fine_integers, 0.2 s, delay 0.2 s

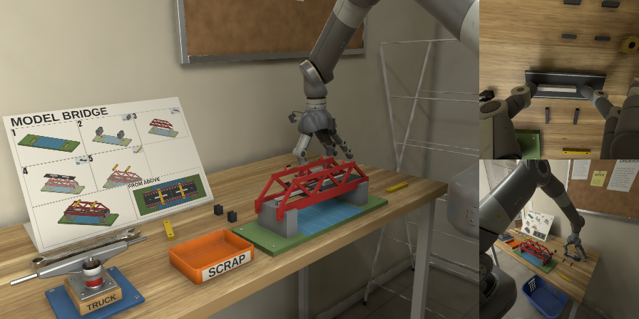R 638 -136 35, 0 -1 -100, -5 -100 1, 78, tips 0 -52 176, 30 122 159, 0 49 178, -30 124 157. Camera -58 759 370, 73 -63 -27, -66 -75 -4
63834,-13551,3490,31311,-850,-1,7753,0,-5164,17571,3034,12239,15910,0,4919,17784,-3034,12441,15678

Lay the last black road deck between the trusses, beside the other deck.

63835,-13564,3383,31287,-852,-9,6894,0,-5065,17574,3034,12439,15710,0,4109,17783,-3034,12430,15687
